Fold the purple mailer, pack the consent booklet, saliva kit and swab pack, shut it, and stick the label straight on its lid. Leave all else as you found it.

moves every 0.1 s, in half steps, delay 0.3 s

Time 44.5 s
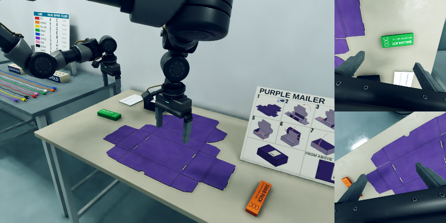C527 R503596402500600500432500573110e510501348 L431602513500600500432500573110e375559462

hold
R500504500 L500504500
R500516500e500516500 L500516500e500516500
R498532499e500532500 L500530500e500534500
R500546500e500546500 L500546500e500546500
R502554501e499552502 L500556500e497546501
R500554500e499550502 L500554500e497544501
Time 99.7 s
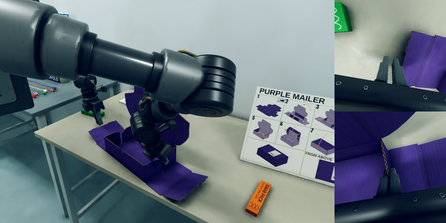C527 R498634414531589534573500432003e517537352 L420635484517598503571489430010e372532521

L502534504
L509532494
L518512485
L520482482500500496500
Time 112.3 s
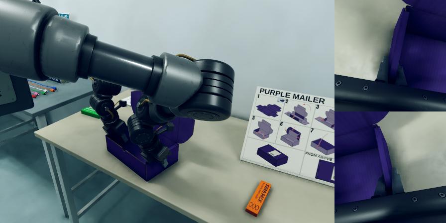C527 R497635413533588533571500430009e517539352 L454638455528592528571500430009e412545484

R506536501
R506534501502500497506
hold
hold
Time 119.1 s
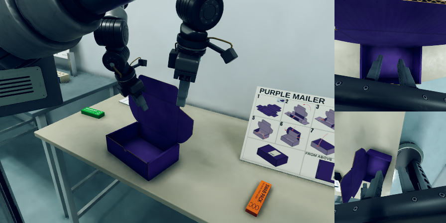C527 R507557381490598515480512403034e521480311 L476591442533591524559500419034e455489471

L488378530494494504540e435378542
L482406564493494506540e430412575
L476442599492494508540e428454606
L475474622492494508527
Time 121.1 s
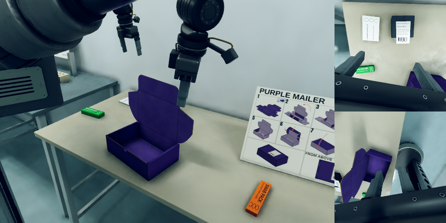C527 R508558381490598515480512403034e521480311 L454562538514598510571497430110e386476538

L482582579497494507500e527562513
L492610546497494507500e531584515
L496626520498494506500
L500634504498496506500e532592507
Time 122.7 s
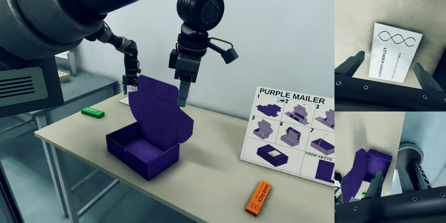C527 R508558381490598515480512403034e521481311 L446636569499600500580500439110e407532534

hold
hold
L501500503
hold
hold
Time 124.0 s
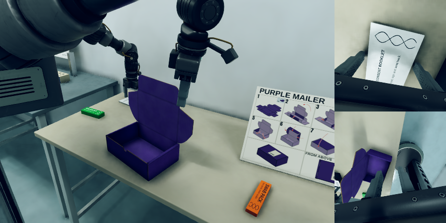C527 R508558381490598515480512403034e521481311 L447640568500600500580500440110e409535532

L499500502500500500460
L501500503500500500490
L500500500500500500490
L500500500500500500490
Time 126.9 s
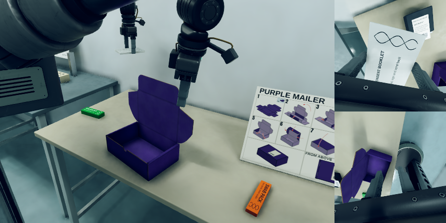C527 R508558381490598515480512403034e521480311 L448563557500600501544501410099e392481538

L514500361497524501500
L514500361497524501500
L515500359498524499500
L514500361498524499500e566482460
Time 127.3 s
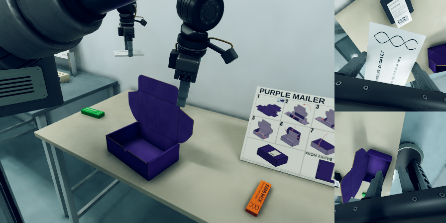C527 R508558381490598515480512403034e521480311 L451562529500600501528501404099e393475535

L514500361497524501500e574480453
L512502360497524501500e579484444
L513502358497524501500
L514500361497524501500
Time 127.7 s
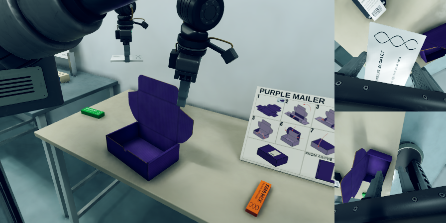C527 R508558381490598515480512403034e521480311 L454562502500600501511501401099e403472529

L514500363499524502500
L512500360500524500500
L512500360498522499500e578488400
L514500363498522499500
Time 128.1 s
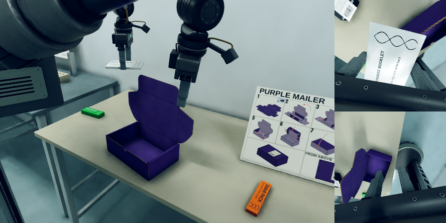C527 R508558381490598515480512403034e521480311 L457562474500600500494500400099e420469517

L515502365500524500500
L515510365500526500500
L517524375498528499500e559530394
L523560412498530499500e554556423
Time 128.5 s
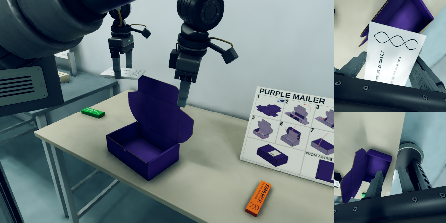C527 R508558381490598515480512403034e521480311 L460562446500600500478500402099e436467497

L531598457498532499500e546576452
L533620505498530499500
L531626535498526499500
L529626549498524499500
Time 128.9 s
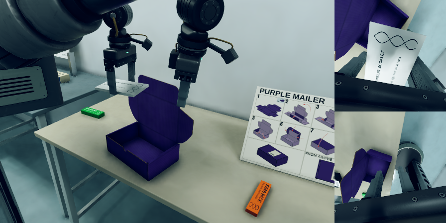C527 R508558381490598515480513403034e521480311 L463568421500600501459500409099e449473475

L527626550501522498500
L528626548501522498500
L527618546501522498500e502612531
L517576533501514498500e497586529
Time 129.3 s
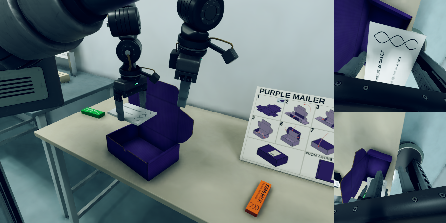C527 R508558381490598515480512403034e521481311 L470592424499600500442499418099e455491474

L505534519500506500500
hold
hold
hold
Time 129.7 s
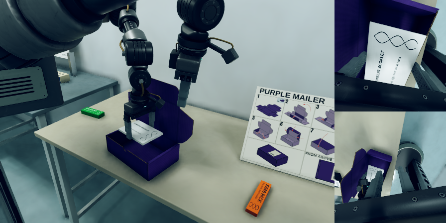C527 R508558381490598515479513403034e521480311 L475615432499600500431500427099e456511479

hold
L499530502e498542504
L498562504e494570504
L497578503e491582501
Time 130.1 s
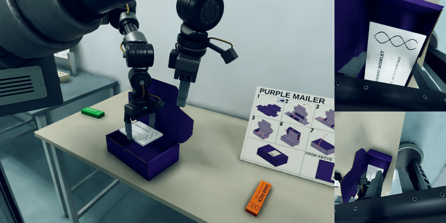C527 R508558381490598515480512403034e521480311 L475615433500600500431500428099e456511480

L499574502501498498500e487580499
L497574501
L499564502e488562497
L499548502e487550499
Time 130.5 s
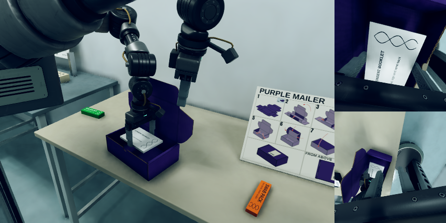C527 R508557381490598515480513403034e521480311 L475625433499600500431499428099e455522480

L497532501e488540502
L500516500
hold
hold
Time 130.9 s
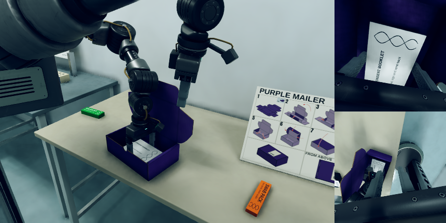C527 R508558381490598515480512403034e521481311 L475638433499600500432500427099e452536479

hold
L500500500500500500510
L499500502500500500507
hold
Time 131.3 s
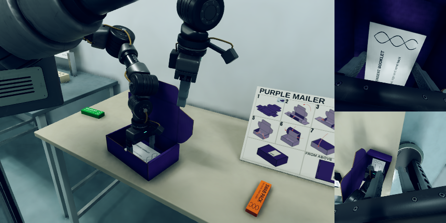C527 R508558381490598515480512403034e521480311 L475640433500600500432500427099e451539479

hold
hold
hold
L500480500
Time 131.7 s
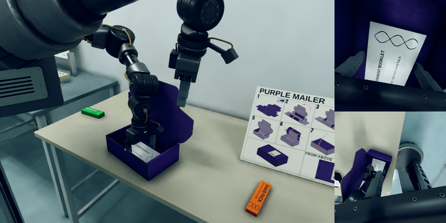C527 R508558381490598515480512403034e521480311 L475641434500600500432500427109e451539479

L500448500
L500422500
L498414499
L498414499
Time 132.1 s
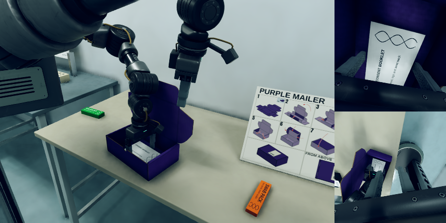C527 R508558381490598515480512403034e521481311 L475638434500600500432500427106e451538480

L500412500
L477430514499498502466e497444529
L435460538499496502500e486448548
L398484557500492500500e472470568
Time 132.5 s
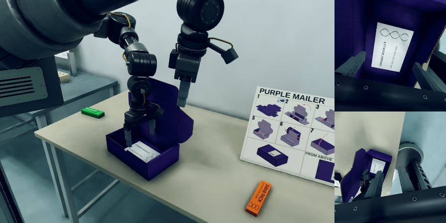C527 R508558381490598515480512403034e521481311 L475620433500600500432500427106e453527483

L384492565500492500500e463484580
L382492566499492502500
L384494565499492502500
L391494565499490502500
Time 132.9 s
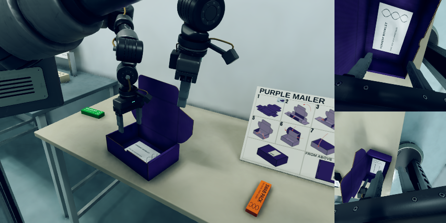C527 R508557381490598515479513403034e521481311 L461612441501600500434501424073e451517492

L394498573501490503500
L402504585501492503500
L413512596500492500500
L425518603500492500500e379512604
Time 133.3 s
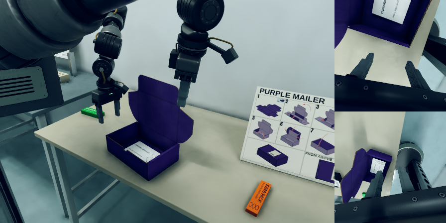C527 R508558381490598515480512403034e521480311 L438611455500600500439500421072e441516508

L437522610500490500500
L444526613499490502500
L446528614499492502500
L445528616502492501500
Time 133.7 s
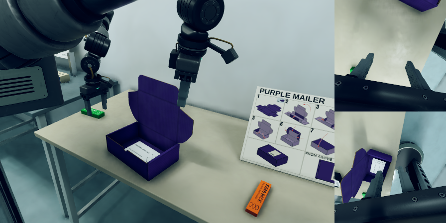C527 R508558381490598515480512403034e521480311 L421613475500600500444500417072e421519527

L448528615503492499500
L448528615500492500500
L449526613500492500500
L458540597500492500500
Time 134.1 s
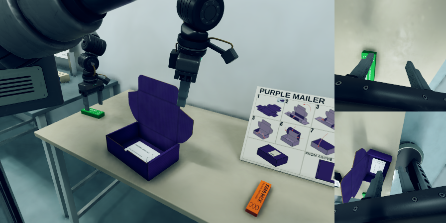C527 R508558381490598515480512403034e521480311 L410619498500600500449500414072e387521543

L472562562
L486562529
L496534509503500499500
hold
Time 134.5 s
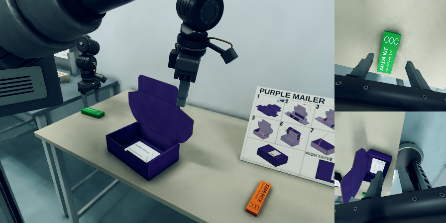C527 R508557381490598515480512403034e521480311 L401627519499600499454499411072e360521546

L501500498
hold
hold
hold
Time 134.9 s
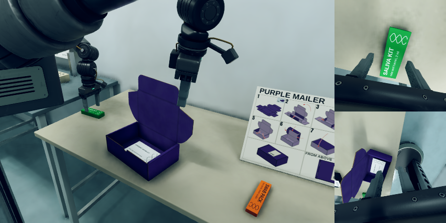C527 R508558381490598515480512403034e521480311 L400633521500600500454500411072e358525545

L502508496
L503516493
L502522494
L502522496
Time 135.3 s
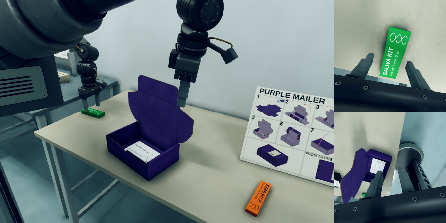C527 R508558381490598515480512403034e521480311 L400633521500600500454500411072e358525545

L498524499
L500522500500500500460
L500514500500500500460
L500504500500500500460
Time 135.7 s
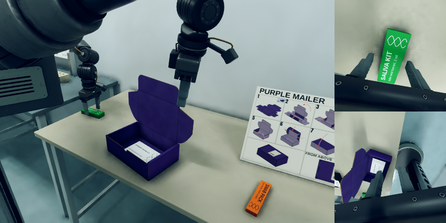C527 R508558381490598515480512403034e521480311 L400638520500600500454500411072e360527545

L500500500500500500460
L500498500500500500460
L500500500500500500490
L500500500500500500490
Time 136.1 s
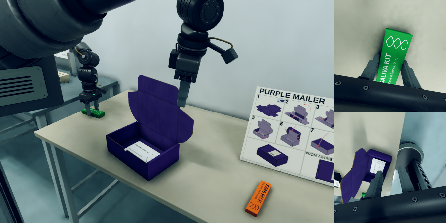C527 R508558381490598515480512403034e521480311 L400640520500600500454500411045e361529545

L500500500500500500490
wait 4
L500486500
L500468500e494478504
L500446500e489464506
L504434491
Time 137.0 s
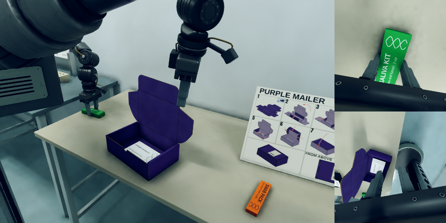C527 R508558381490598515480512403034e521480311 L400640520499600500454500411044e361529545

L521440455500502500500
L542456414501506498500
L556464391503510499500e628504495
L559464384502510501500e654504484
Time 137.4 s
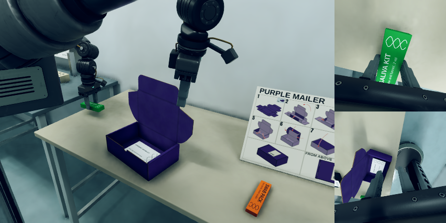C527 R508558381490598515480512403034e521480311 L401629519500600500455500411044e359523545

L558466386502508501500e669500468
L556466385501508498500e676496445
L555466384503508499500
L556464387503508499500
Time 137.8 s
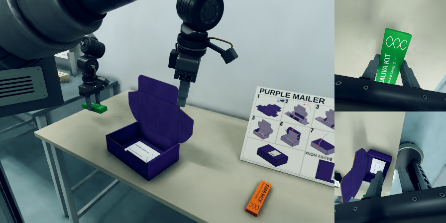C527 R508558381490598515479512403034e521480311 L411621497501600501449502414044e381523544

L567468389503510499500e670466388
L576476395501510498500e644454378
L589484405501508498500
L598492415501508498500
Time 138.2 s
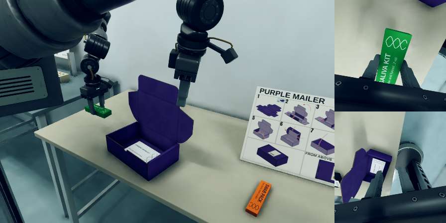C527 R508558381490598515480512403034e521480311 L423614474502600503444504417044e417522530

L607500430503510499500
L615506437503510497500
L618508441502508496500
L620508441502508496500e538498429
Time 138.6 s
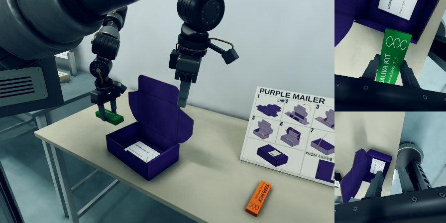C527 R508558381490598515480512403034e521480311 L442612455503600504439505421044e441515508

L620508441501508498500e536496424
L611508446502508496500
L571504464502506496500
L529500488
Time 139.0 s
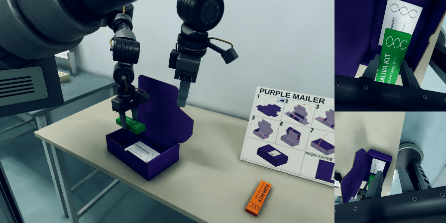C527 R508558381490598515480512403034e521480311 L466613443504600506434507425044e450515493

hold
L498500506
hold
hold
